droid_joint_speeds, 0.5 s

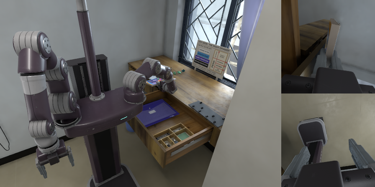R joints 24 -6 32 133 0 19 -24, 254 -275 1066, 1 -1 -100, 0 -100 1, 94. L joints 111 77 33 40 76 -65 59, -320 634 925, -97 6 -25, -25 2 97, 14. Torso joints 824. Base. Camera 794 -199 1696, -73 42 -54, 51 86 -1

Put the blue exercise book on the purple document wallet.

[0.01, 0.00, 0.00, 0.00, 0.00, 0.00, -0.01, 0.00, 0.03, -0.51, 0.17, 0.34, 0.05, 0.15, -0.03, 1.00, 0.000, 0.000, 0.000, 0.000]
